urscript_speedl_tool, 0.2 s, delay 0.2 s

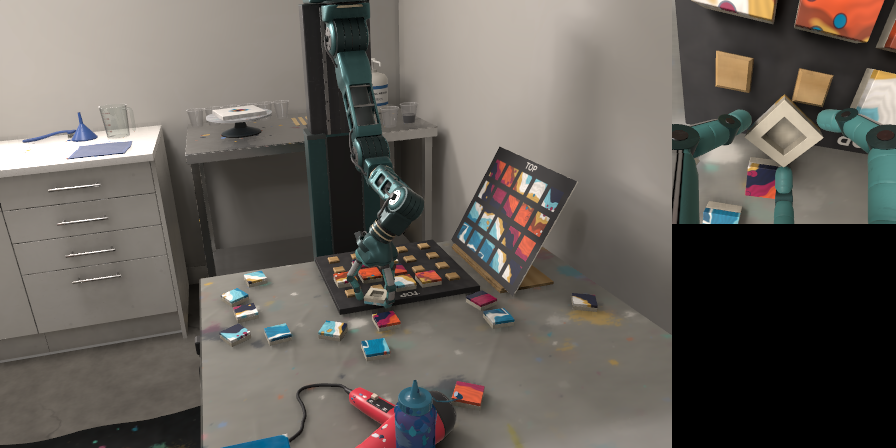R 64 668 1200, 0 100 0, 100 0 -9, 71, tips 0 -44 153, 38 22 152, -38 22 153. Base. Camera 705, -2 37 93, 100 6 0

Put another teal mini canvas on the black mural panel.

speedl(in_tool([0.000, 0.000, -0.002, 0.00, 0.00, 0.00]), a=5)
rq_move(159)
set_thumb([0.000, 0.016, 0.000])
set_index([-0.011, -0.006, 0.000])
set_middle([0.014, -0.005, 0.000])
set_base([0.000, 0.000, 0.00])
